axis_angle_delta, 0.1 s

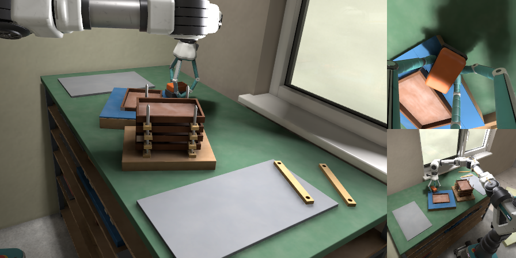R 421 -634 857, 6 9 -99, -89 -44 -9, 37, tips 0 -40 199, 6 17 194, -5 17 194. Base. Camera -739 -483 1290, 88 -17 -44, -15 -99 8

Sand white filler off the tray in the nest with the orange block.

position: 0.7 1.4 -0.1; rotation: 0.27 0.88 0.40 0.2; gripper: 2.2; thumb: 0.0 3.6 -1.0; index: -1.2 -2.1 -0.8; middle: 1.0 -2.2 -0.8
base: 0.0 0.0 0.0
